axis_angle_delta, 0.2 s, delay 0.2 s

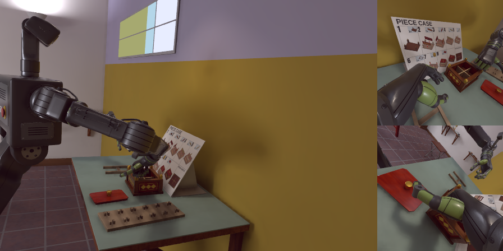R 417 -185 63, 2 4 -100, -4 100 3, 0, tips 105 45 65, 20 36 70, 5 36 71, -10 40 66, -22 39 60. L 511 118 139, -38 -60 -70, -83 56 -3, 34, tips 15 -22 125, 23 -71 126, 6 -71 126, -10 -40 66, -22 -39 60. Base. Camera -258 -1228 535, 66 73 -15, 75 -66 10

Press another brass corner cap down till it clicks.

right position: -0.2 -0.2 -1.4; rotation: -0.89 0.45 -0.02 2.1; gripper: 0.1; thumb: 0.0 0.0 0.0; index: 0.0 0.3 0.4; middle: 0.0 0.1 0.1; ring: 0.0 0.0 0.0; little: 0.0 0.0 -0.1
left position: 0.2 0.0 -0.1; rotation: -0.41 0.91 -0.02 0.2; thumb: 0.0 0.1 0.0; index: 0.0 0.0 0.0; middle: 0.0 0.0 0.0; ring: 0.0 0.0 0.0; little: 0.0 0.0 0.0
base: 0.0 0.0 0.0
